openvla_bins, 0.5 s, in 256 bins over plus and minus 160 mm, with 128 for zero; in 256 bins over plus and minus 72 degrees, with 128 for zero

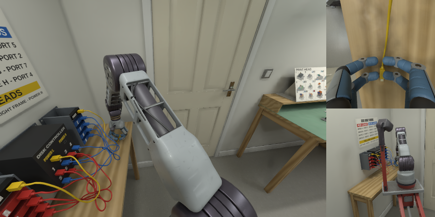R -297 203 788, 0 92 39, -100 4 -8, 8, tips 18 -12 131, 18 12 131, -18 12 131, -18 -12 130. Base. Camera 1414, 0 -86 -51

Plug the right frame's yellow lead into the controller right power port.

122 130 129 127 122 128 16 128 128 128 128 128 128 128 127 127 128 128 128 128 128 128
